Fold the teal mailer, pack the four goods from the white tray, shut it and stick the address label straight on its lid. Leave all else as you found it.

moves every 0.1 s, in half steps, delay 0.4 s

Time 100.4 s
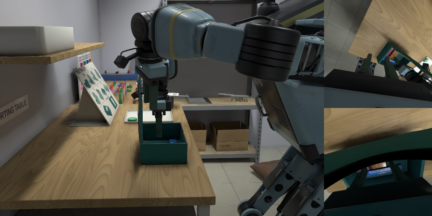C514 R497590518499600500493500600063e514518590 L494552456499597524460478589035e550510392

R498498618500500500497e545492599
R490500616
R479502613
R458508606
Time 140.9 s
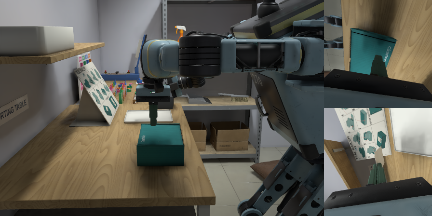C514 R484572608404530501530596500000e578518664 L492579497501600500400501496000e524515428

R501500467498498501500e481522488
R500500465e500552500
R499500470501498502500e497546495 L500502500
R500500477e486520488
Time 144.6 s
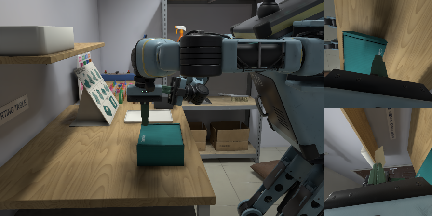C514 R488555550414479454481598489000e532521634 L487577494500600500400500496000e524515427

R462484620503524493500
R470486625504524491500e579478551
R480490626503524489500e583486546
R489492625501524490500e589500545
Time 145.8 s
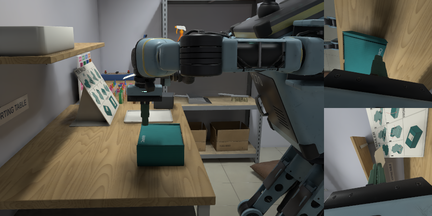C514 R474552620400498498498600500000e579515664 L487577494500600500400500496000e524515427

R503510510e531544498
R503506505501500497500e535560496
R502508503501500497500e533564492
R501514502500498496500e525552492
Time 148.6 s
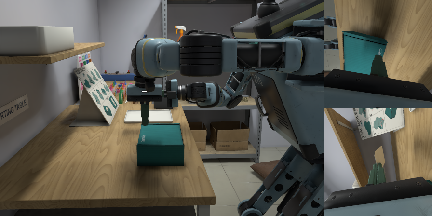C514 R482568569400506500506600500000e582583632 L487577494500600500400500496000e524515427

R556508418500498488500
R556510418500498488500
R553508417500498488500
R549508418501498490500
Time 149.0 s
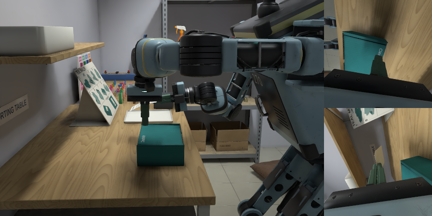C514 R490570548401515499515599500000e578592613 L487577494500600500400500496000e524515427

R543508423499498491500
R529506450499498494500
R513502478
hold
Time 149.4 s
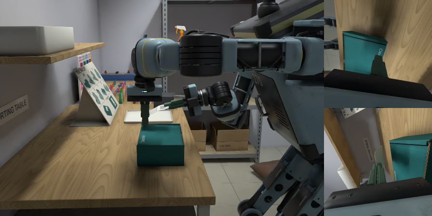C514 R502571529403524497524597501000e580598595 L487577494500600500400500496000e524515427

hold
hold
R489514497500498500500
R480528493 L500502504
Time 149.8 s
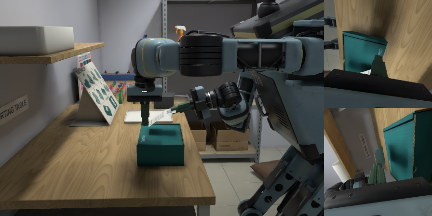C514 R508572520404527496527596501000e583599583 L487577494500600500400500496000e524515427

R484528496 L504510535
R496522500 L509516567
R508524502 L511520582
R516528500e512502516 L511524582
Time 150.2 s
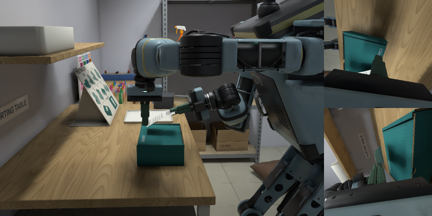C514 R506574519404527496527596501000e583599584 L487577494500600500400500496000e524515427

R516530500 L510532576
R512530500 L508538568
R507528500 L503538540
R503526501 L501534513
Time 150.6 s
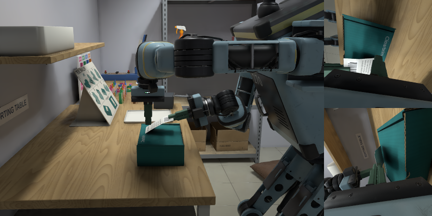C514 R506580519404527496527596501000e584600586 L489581508500600500400500496000e521517437

R502516499 L500526500
R502504499500500500513 L500520500
hold
L500508500
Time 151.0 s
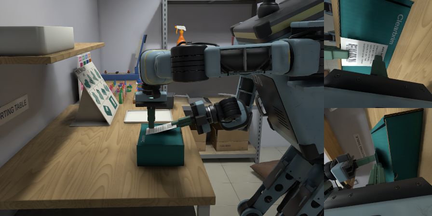C514 R508585519404527495527596501000e587600589 L490588519500600500400500496000e519522450

hold
R503500501
R507498500
R513496502 L500506500
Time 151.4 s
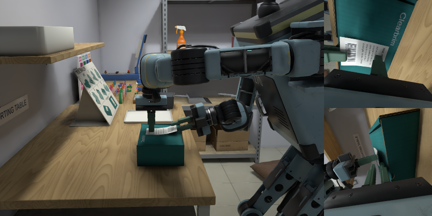C514 R508587519404527495527596501013e587600590 L490592519500600500400500496000e519524450

R522492506 L500494500
R528490511 L507482500500500500528
R528488520 L536476502
R528486528500500500505 L565482503e502482480
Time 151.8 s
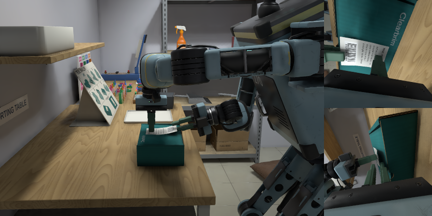C514 R510587519404527495527596501013e588600590 L490592519500600500400500496000e519524450

R521488532 L562494503e501488483
R513492530 L540506502
R504498519 L521518499
L504520500
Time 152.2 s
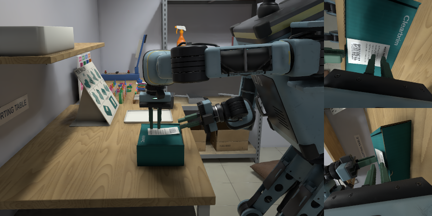C514 R515585523404527495527596501013e592600592 L495588520500600500400500496023e519522449

L500522500500502496500
R500500500 L500518500501502495500
hold
hold
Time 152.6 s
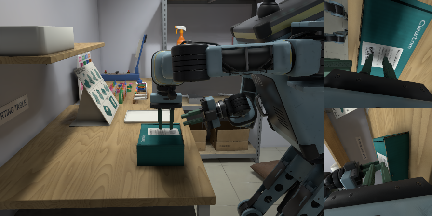C514 R518583528404527495527596501018e594599597 L503590520500600500400500496028e520521446

L500508500499500503500
L501508502500500507500
L501508502500500507500
L501504502
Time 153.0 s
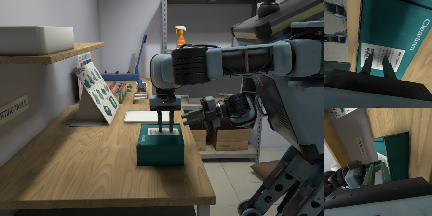C514 R518583528404527495527596501018e594599598 L503592520502600500400502497028e520523446

L500488500501500497500
L501466497501500495500
L501434486
R502496499500500500508 L503418470499500498500
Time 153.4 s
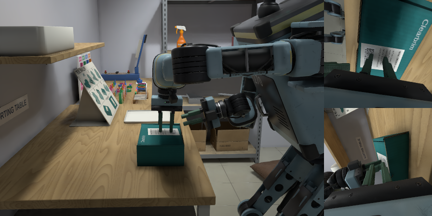C514 R518583528404527495527596501018e594599598 L503592520497600500400497497028e520522446

R501482497 L503434459
R500464493e483502480 L505460450
R498452492 L506474448
R497452490 L505476453
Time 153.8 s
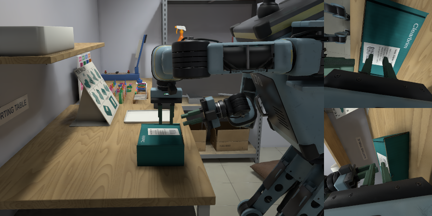C514 R518583528404527495527596501019e594600598 L503582518499600500400499497028e520519444

R498468492 L504486472
R501486497 L501494490
hold
hold
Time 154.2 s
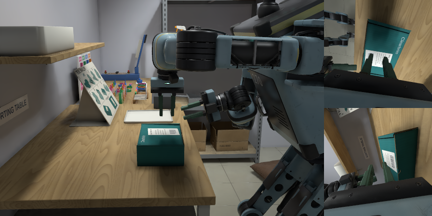C514 R518575526404527495527596501026e592600593 L504573507500600500400500497028e522513434

hold
hold
R506500541500522500500 L493520523500498500538
R511500584500546500500 L485540546501496502500
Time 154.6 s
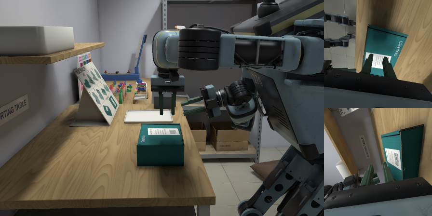C514 R518572526404527495527596501026e590600590 L505571505500600500400500497028e523512430

R515502600500554500500e531502486 L486548555499494503500e484520556
R516500593500552500500e534502480 L485548553500494504500e488518554
R510500557500534500500e528500481 L488556542500494504500
R504500519e513500490 L491558531
R499500503 L494546517501498502500
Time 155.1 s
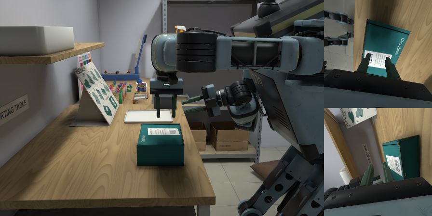C514 R519572534404527511527596497026e594601588 L503576509500600500400500495049e522514435

L499532505
L500520500
L500514500
L499510498
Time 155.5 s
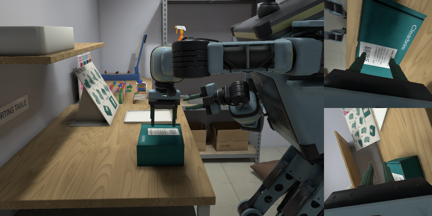C514 R521572547410527535525596490026e599601586 L501587519497600499400497491066e520520446

hold
L497510499500502500500
L495510499498506501500
L495510499499510503500
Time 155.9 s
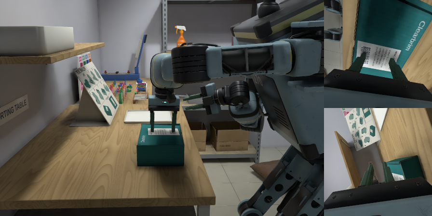C514 R521572547410527535525596490026e599601586 L500592520497600500400497491066e520522447

L492510498501510502500
hold
hold
hold
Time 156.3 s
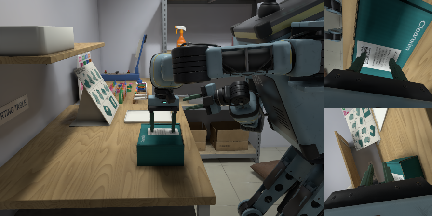C514 R521572547410527535525596490026e599601586 L500592520498600500400498492066e520522447

hold
hold
R496500500
hold
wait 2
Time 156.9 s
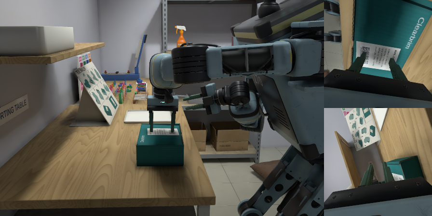C514 R521572547410527535525596490026e599601586 L500592520498600500400498496066e520522447

L498496497
L499476494498502501514
L501442486499502498500
L501422474501502495500
L502436460
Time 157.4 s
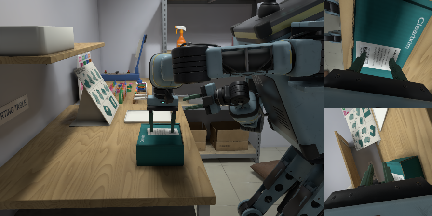C514 R521572547410527535525596490026e599601586 L500592520498600500400498496066e520522447

L502460452
L501470451
L502472448
L504476432
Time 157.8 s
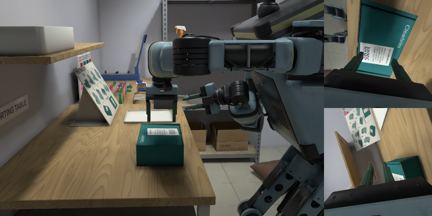C514 R521572547410527535525596490026e599601586 L499579516500600500400500497080e520517443

L502482422
L501490443
L501496478
L501500497
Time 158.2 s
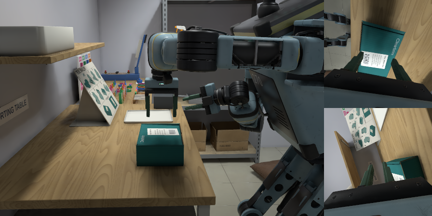C514 R521572547410527535525596490026e599601586 L500573504500600500400500497080e523513432

hold
hold
hold
hold
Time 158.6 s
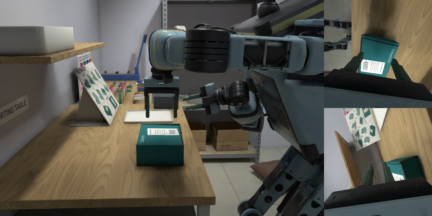C514 R521572547410527535525596490026e599601586 L500571494500600501400500497080e527512422

hold
L498500501
hold
hold
hold
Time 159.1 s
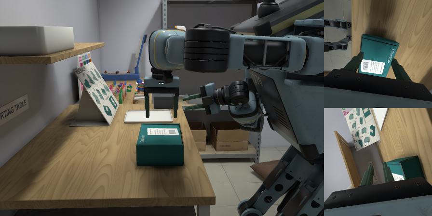C514 R521572547410527535525596490026e599601586 L500571494500600500400500497080e527512422

hold
L500502500
hold
hold
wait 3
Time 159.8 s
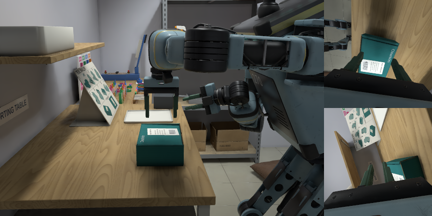C514 R521572547410527535525596490026e599601586 L500571494500600500400500497080e526512422

hold
hold
hold
hold
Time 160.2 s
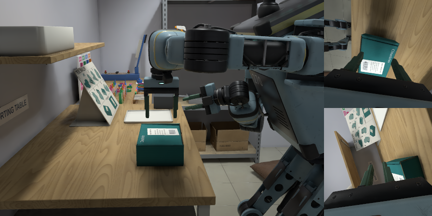C514 R521572547410527535525596490026e599601586 L500571494500600500400500497080e526512422

hold
hold
hold
hold
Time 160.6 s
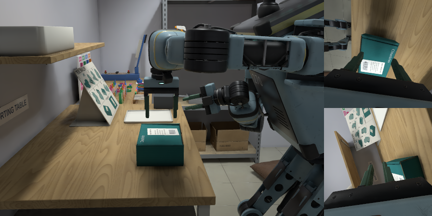C514 R521572547410527535525596490026e599601586 L500571494500600500400500497080e526512422

done
